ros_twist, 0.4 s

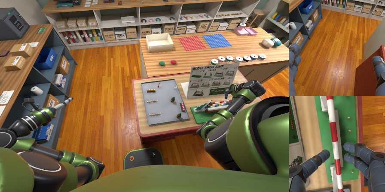R 392 -693 188, -9 -17 -98, -100 2 9, 24, tips 0 -21 145, 12 21 147, -12 20 146. L 419 399 409, 81 14 -58, 17 -98 0, 126, tips 0 75 145, 12 -74 147, -12 -74 147. Base. Camera 100 -12 904, 51 -8 -86, -16 -99 0

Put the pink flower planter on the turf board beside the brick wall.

right_twist: {linear: {x: 0.008, y: 0.043, z: 0.092}, angular: {x: -0.03, y: -0.02, z: -0.02}}
right_gripper: {position: 0.089}
right_thumb: {thumb_x: 0.000, thumb_y: -0.078, thumb_z: 0.000}
right_index: {index_x: 0.000, index_y: 0.080, index_z: 0.001}
right_middle: {middle_x: 0.000, middle_y: 0.078, middle_z: 0.000}
left_twist: {linear: {x: 0.000, y: 0.000, z: 0.000}, angular: {x: 0.00, y: 0.00, z: 0.00}}
left_gripper: {position: 0.126}
left_thumb: {thumb_x: 0.000, thumb_y: 0.000, thumb_z: 0.000}
left_index: {index_x: 0.000, index_y: 0.000, index_z: 0.000}
left_middle: {middle_x: 0.000, middle_y: 0.000, middle_z: 0.000}
cmd_vel: {linear: {x: 0.000, y: 0.000}, angular: {z: 0.000}}
